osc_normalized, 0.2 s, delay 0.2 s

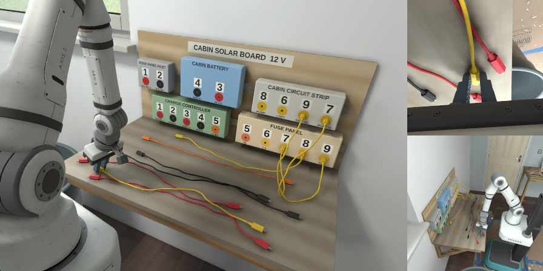R 353 226 17, 2 42 -91, -100 4 0, 15. Camera -70 -435 547, 75 47 -48, 55 -83 6

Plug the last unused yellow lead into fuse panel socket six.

[0.001, 0.001, 0.014, -0.015, -0.001, -0.019, 1.00]
